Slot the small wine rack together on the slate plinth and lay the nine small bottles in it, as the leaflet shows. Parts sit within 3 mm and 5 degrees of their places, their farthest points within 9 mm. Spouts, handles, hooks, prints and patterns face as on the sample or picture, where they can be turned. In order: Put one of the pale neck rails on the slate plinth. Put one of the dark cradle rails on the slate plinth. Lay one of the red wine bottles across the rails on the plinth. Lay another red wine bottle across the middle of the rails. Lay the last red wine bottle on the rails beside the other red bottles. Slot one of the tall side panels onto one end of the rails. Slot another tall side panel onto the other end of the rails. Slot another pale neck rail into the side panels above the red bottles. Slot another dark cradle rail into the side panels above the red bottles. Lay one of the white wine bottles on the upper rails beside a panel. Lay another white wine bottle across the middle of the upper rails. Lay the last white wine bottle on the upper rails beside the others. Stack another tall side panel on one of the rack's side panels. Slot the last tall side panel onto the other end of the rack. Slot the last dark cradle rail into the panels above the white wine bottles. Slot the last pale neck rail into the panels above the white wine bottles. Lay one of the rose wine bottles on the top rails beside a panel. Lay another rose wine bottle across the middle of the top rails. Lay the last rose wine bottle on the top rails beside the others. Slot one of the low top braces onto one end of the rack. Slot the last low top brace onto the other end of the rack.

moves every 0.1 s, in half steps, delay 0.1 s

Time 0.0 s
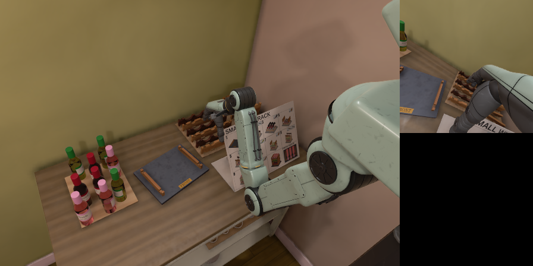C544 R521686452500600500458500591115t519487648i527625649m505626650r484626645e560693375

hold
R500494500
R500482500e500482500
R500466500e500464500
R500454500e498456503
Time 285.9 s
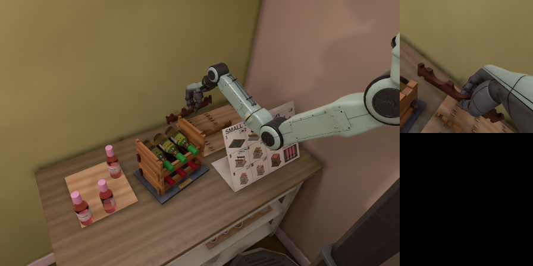C544 R499701503500600491439507579006t520543648i531569650m508568650r486552568e573663422

R441444443500494506500
R441446437500494506500
R447452429500494506500
R453460421501494507500
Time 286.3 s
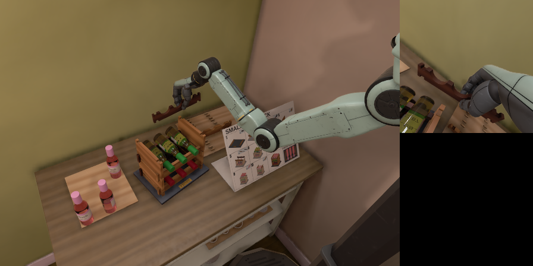C544 R485689490496599491435504576006t520543648i531569650m508568650r486552568e568662419

R459470416501492507500t501522491m499489494
R462476413500492506500
R467486422500492506500
R474500432500494506500
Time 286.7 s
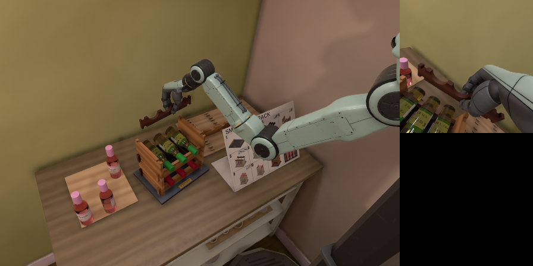C544 R475681471491599492431500572006t520543648i531569650m507568649r486552568e565664411

R484518455498496504500
R491528478500496503500
R499530493
R501526499499500501500
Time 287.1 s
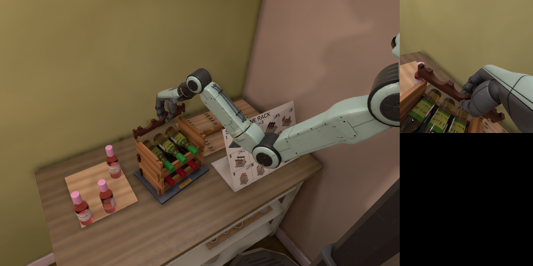C544 R470684460489599492428497569006t520543648i530569650m507568649r486552568e566667405

R501514501
R500504500
R500500500
hold
Rt500522492m500489495
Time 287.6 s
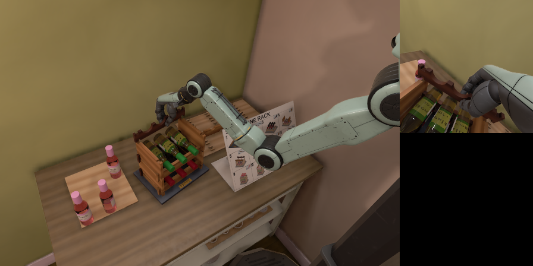C544 R470688460488599491428497569006t520543648i530569650m507568649r486552568e567668404

hold
hold
R501502499500500503500
R501506499498498504500
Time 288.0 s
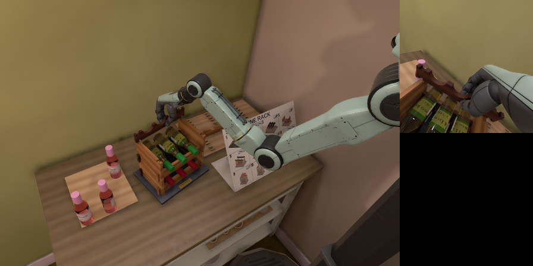C544 R470688460488599491428497569006t519543648i530568650m508568650r486552568e567668404

R503508500
R501508501
R500510500
R500510500
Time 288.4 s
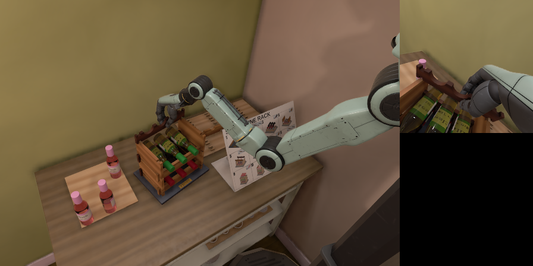C544 R471690460487599491428497569006t519543648i530568650m508568650r486552568e569669404

R500508500
hold
hold
hold
R500500500500504500500
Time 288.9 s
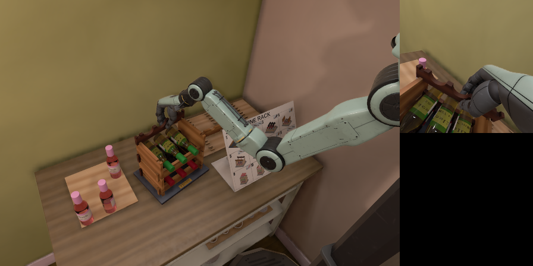C544 R471691460487599491428497569006t519543648i530568650m508568650r486552568e569669403

R500502500500508500500
hold
hold
hold
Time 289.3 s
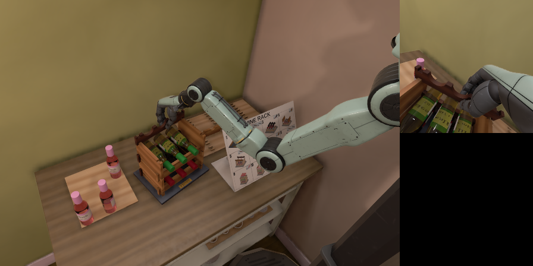C544 R471692460486599491430497571006t519543648i530568650m508568650r486552568e569670403

R500498500500502500500
R499500501500504500500
R499502501500504500500
R500504500
